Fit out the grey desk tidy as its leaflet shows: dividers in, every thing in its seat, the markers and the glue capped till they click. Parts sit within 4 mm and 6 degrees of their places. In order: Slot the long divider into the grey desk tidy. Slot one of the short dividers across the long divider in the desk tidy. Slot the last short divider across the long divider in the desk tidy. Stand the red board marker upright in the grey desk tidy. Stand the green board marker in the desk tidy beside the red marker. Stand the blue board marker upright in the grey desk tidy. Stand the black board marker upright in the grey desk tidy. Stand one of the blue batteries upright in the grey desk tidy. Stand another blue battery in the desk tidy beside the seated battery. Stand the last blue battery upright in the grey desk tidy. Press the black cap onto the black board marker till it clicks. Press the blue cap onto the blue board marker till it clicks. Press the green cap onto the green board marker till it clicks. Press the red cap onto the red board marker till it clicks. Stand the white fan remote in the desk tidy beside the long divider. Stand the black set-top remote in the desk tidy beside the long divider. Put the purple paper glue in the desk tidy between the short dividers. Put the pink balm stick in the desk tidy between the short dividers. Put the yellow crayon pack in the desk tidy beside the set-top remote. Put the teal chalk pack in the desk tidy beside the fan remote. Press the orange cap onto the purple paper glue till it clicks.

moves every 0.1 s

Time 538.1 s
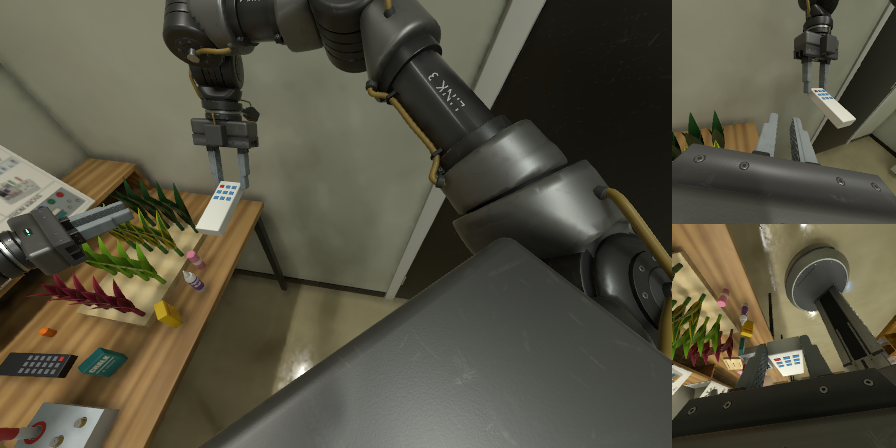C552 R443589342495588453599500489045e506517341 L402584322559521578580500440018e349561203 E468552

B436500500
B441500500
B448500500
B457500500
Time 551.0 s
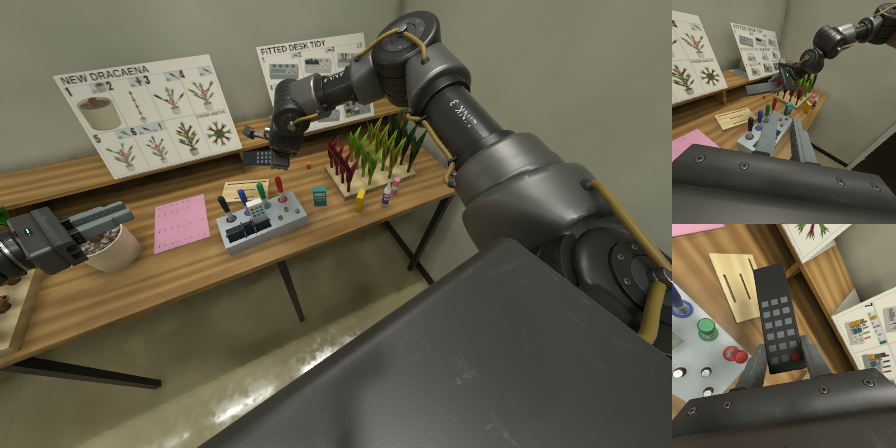C552 R450617406466573559496436577045e528536359 L402584322559521578580500440018e348560205 E468552

R482471467514474483500
R482474466514474482500
R482477465515474482500e485479490
R481480464515475482500e483482489
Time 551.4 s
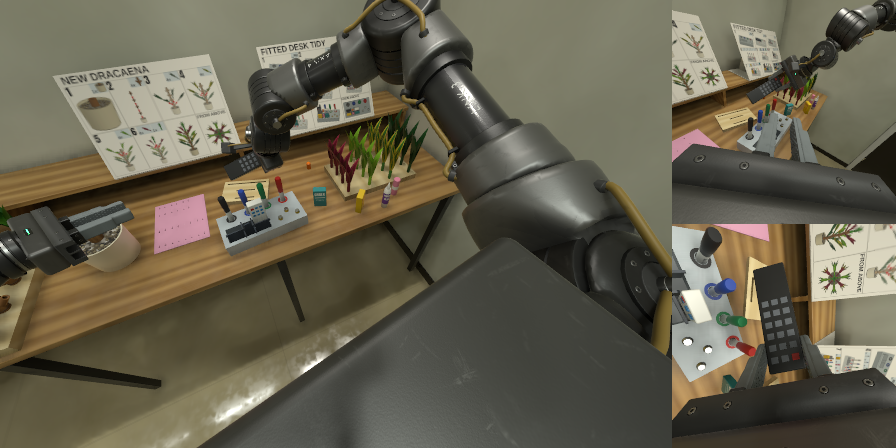C552 R443607392461570560455429554045e523526356 L402584322559521578580500440018e348561206 E468552

R481484465515475482500e479483487
R482488466515475481500
R483494468515476480500
R481497468515477479500
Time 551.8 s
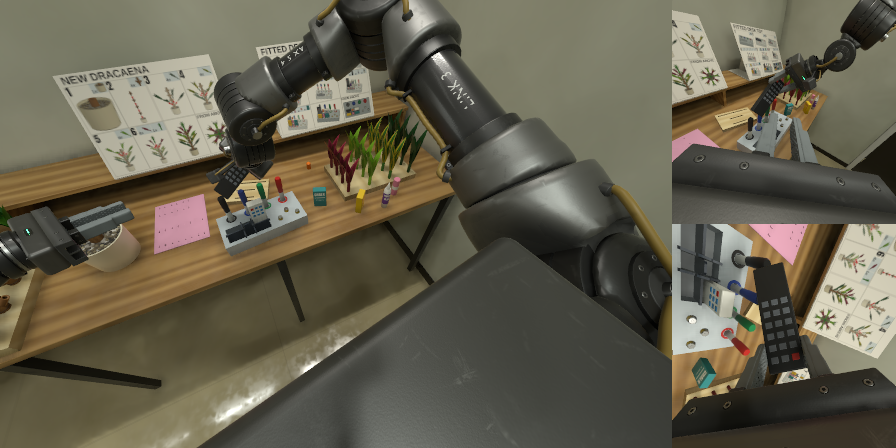C552 R436603380459568561427435522045e514519349 L402584322559521578580500440018e348561205 E468552

R481501471515478479500e469496482
R480505474516478480500e469504484
R479509477517479480500e466507481
R478511480518480480500
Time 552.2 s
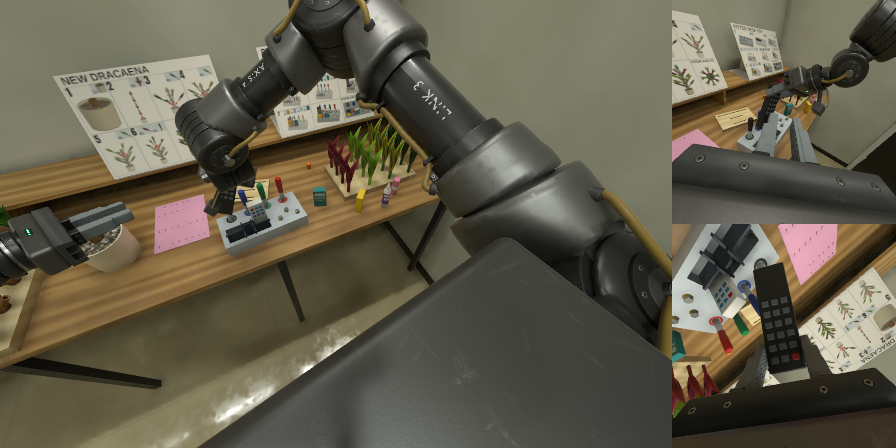C552 R427605368459565564409463480045e500519341 L402584322559521578580500440018e348560205 E468552

R476515481519481479500
R475519484520481480500e462519475
R479523488517484483500e470528483
R487524494511490488500e481527491
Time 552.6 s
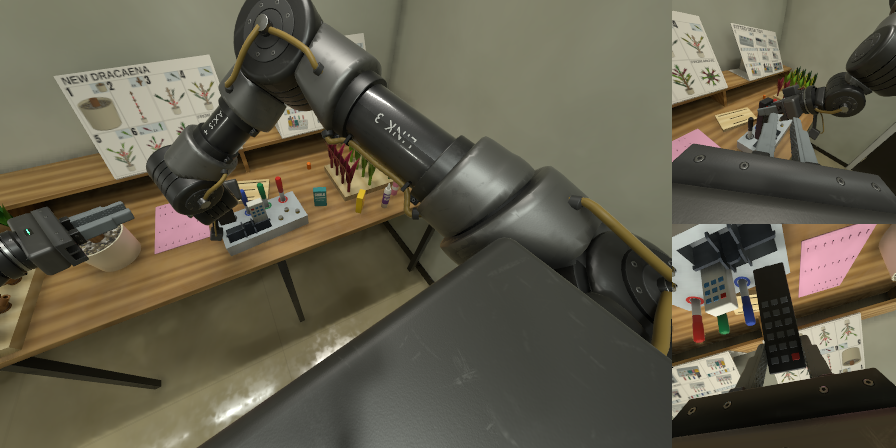C552 R418613363459558570412495453045e486525332 L402584322559521578580500440018e348560206 E468552

R494519498506495493500
R498509499
hold
hold
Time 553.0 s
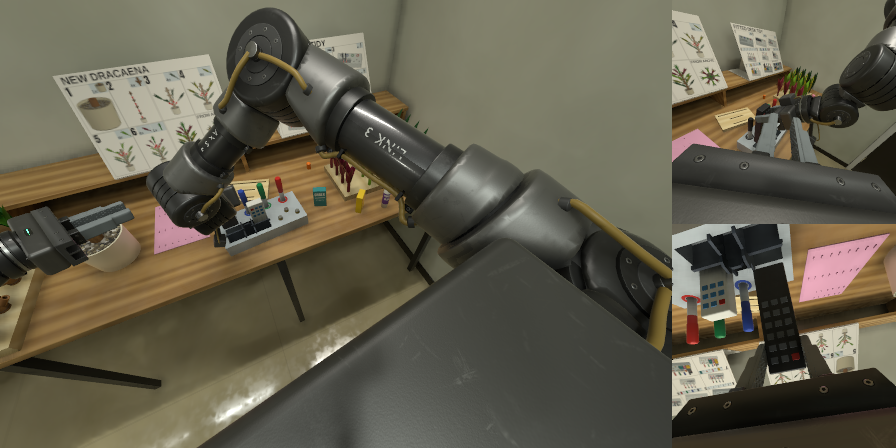C552 R417617362460557571413500451045e483531330 L402584322559521578580500440018e348561206 E468552

hold
R501501500
R502503500
R502508500e503510506
R501513500e504518509
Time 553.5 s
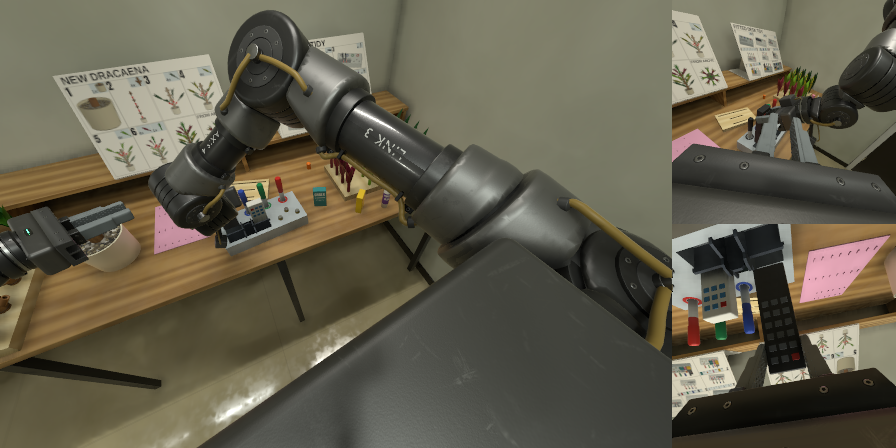C552 R417618362460558571413500451045e483532331 L402584322559521578580500440018e348561206 E468552

R500516500e501519506
R500516500e500515503
R500516500e498514501
R500516499e498513500
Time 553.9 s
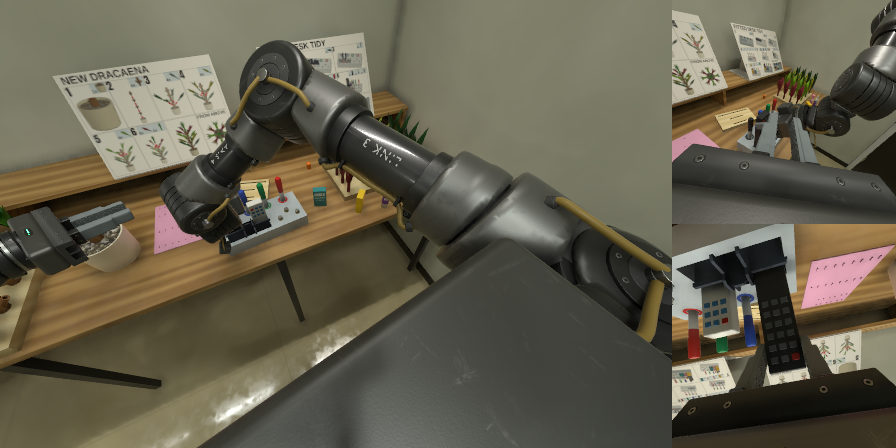C552 R417625362460558571413500451045e483539333 L402584322559521578580500440018e348561205 E468552

R500517499e498513499
R500517500e498513499
R501516500e498512499
R501512500
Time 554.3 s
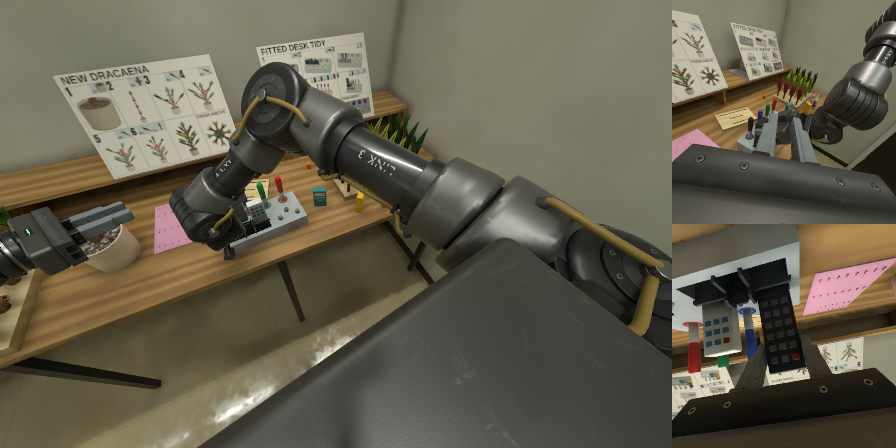C552 R417632362460558571413500451045e482544332 L402584322559521578580500440018e348560205 E468552

hold
R500502500
R500501500500499500500
hold
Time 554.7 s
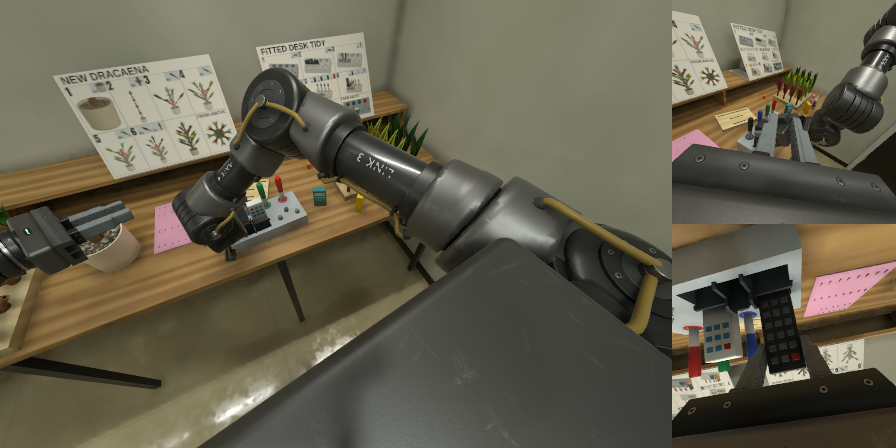C552 R417633362459557571413500450045e482545332 L402584322559521578580500440018e348560206 E468552

hold
hold
R500501500500500500510
hold
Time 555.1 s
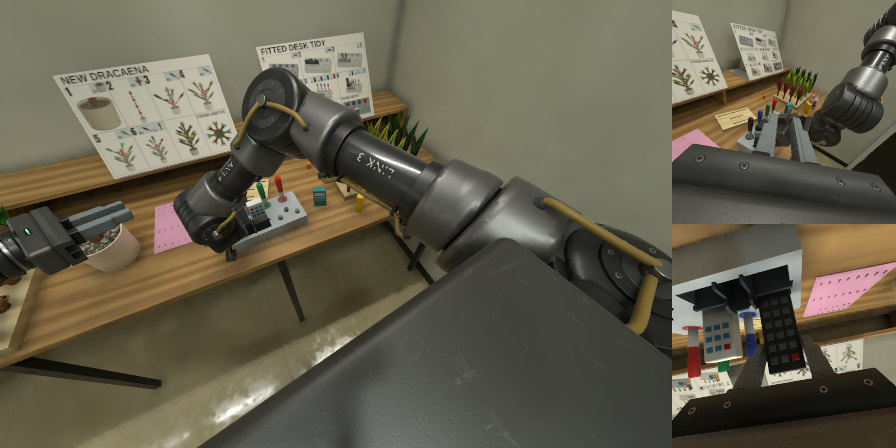C552 R417633362459557571413500450049e482545333 L402584322559521578580500440018e348560206 E468552

hold
hold
R503494495
R508484487
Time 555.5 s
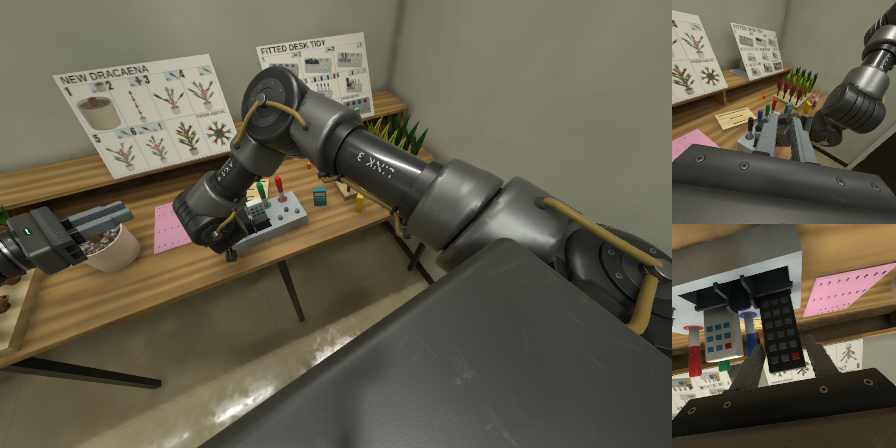C552 R418633361459557571413500450055e482545332 L402584322559521578580500440018e348560205 E468552

R515476483497503503500
R522473488492507508500
R529478498488513512497
R532486510487519515500
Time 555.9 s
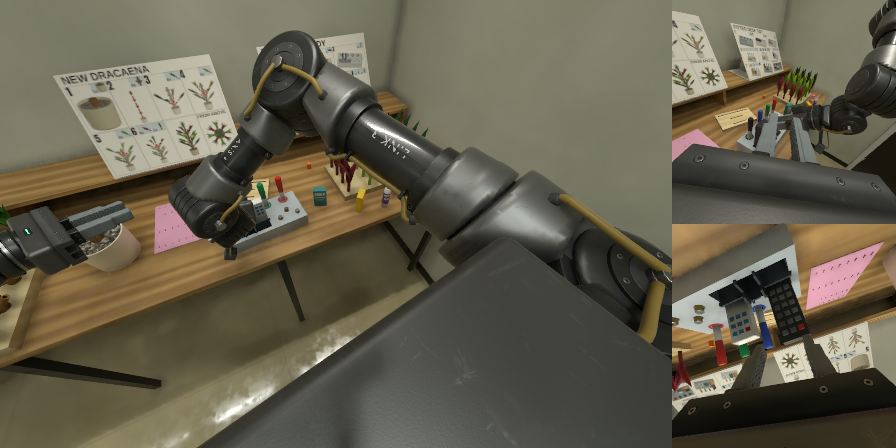C552 R427623357460561569409484462052e487537336 L402584322559521578580500440018e348560206 E468552

R534494516486525515496
R533498518487528515500
R531500517488528515497e510490506
R531502516489529515500e506487502
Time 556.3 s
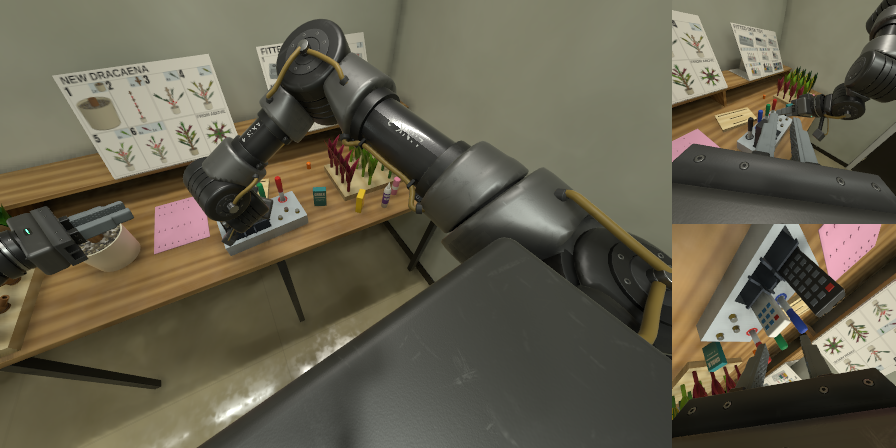C552 R440622364473566570408461501045e494536342 L402584322559521578580500440018e348560205 E468552

R531502515490529514500e508490504
R533504515490530514500e509493505
R532504515491530514497e510495506
R532503514492530513500e510492505
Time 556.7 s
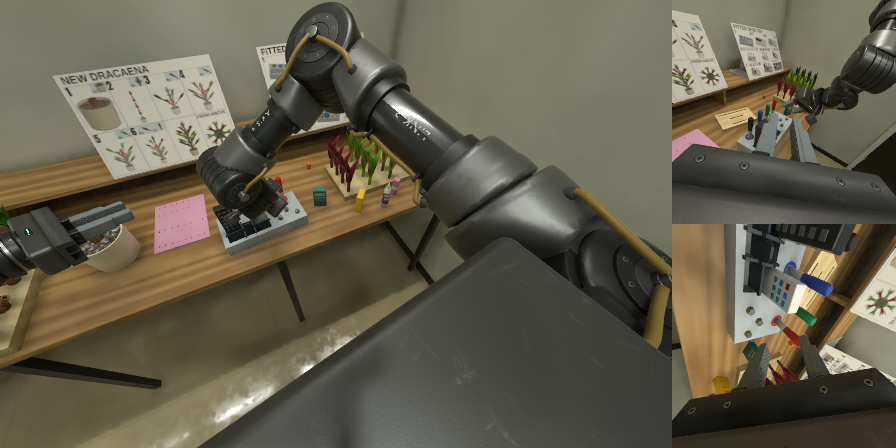C552 R451623370487571569423449538042e497532344 L402584322559521578580500440018e348561205 E468552

R532503512492530513500e512491506
R531503512493530513500e516494509
R531504511493531513500e519501512
R531504511493531513500
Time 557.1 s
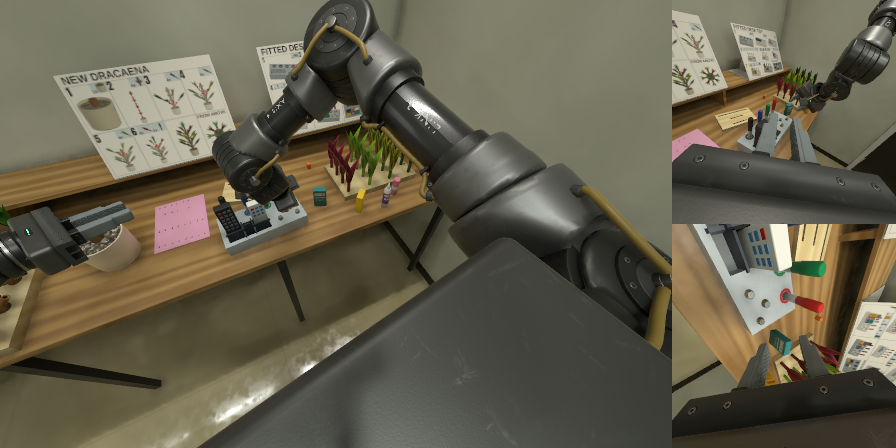C552 R464625375501577564457443570042e503530348 L402584322559521578580500440018e348561206 E468552

R531504511494531513500e521497511
R531504510494531512500e519495509
R531503510494531512500e522496510
R531503509494531512500e526500512
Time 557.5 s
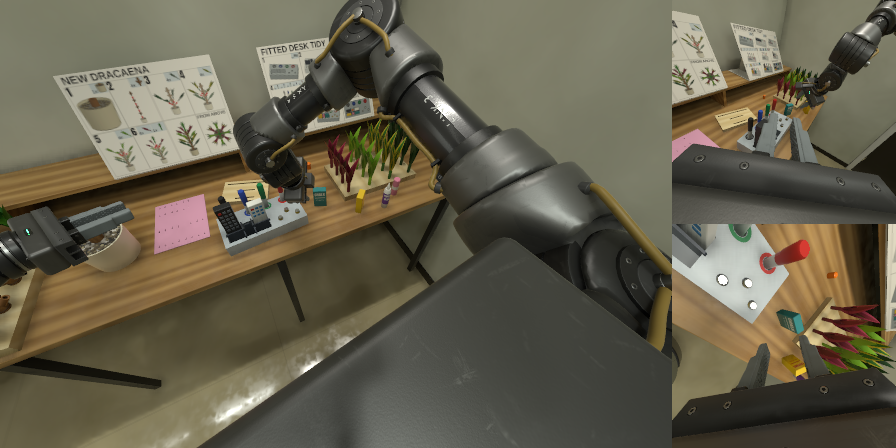C552 R478627380514584552507447585042e512529352 L402584322559521578580500440018e348561206 E468552

R531504509495531512500
R531504509495531512500
R530503509495531511500
R530503508496532511500
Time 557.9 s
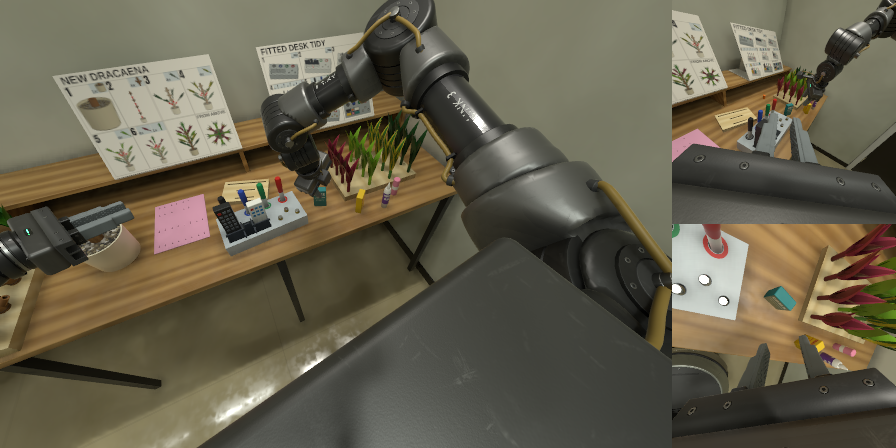C552 R490628383519590538550458575042e524531357 L402584322559521578580500440018e348561205 E468552

R530503508496532511500
R530503508496531510500
R530503508496532510500
R530503508496532510500
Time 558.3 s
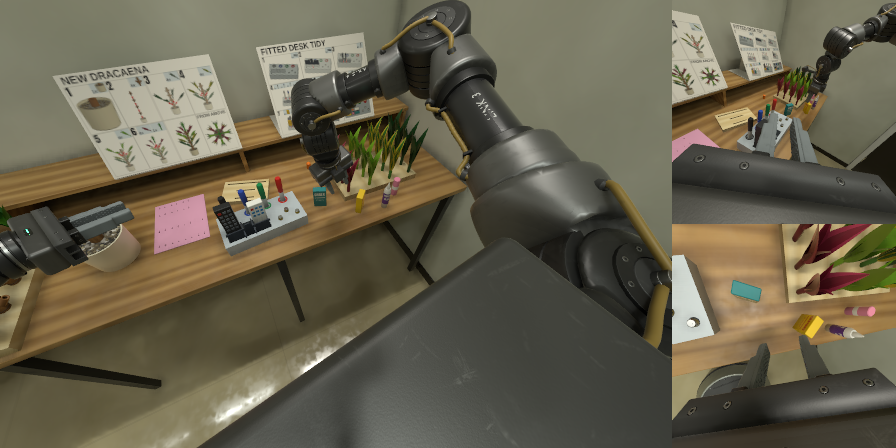C552 R502629386520595524584471546042e538534361 L402584322559521578580500440018e348561205 E468552

R530502508496532510500
R529502508496532510500
R529502508496532509500
R528502508496532509500e533506500
